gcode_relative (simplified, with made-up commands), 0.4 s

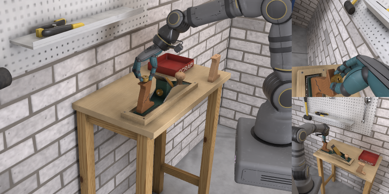R 499 -33 142, -1 -1 -100, 95 30 -2, 17, tips 14 25 104, 21 54 106, 6 56 105. Base. Camera 247 1173 669, 18 -88 -44, -98 -22 3

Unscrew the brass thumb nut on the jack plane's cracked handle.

G91 G1 X-0.2 Y-0.5 Z0.3 A0.0 B-0.5 C45.5 S2.4
M100 (thumb) -1.4 -0.4 -0.8
M100 (middle) 0.1 -1.7 -0.8
